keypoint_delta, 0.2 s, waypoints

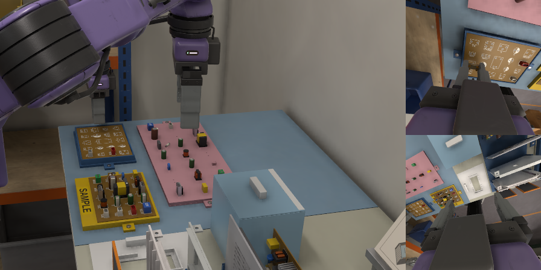R -9 369 861, 0 100 0, 9 0 -100, 94. L -245 626 1376, 0 100 0, 28 0 -96, 24. Base. Camera 1484, 2 44 90, 100 -4 0

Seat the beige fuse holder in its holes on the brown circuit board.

R501500500 L491518502496500509501500494 B500500500
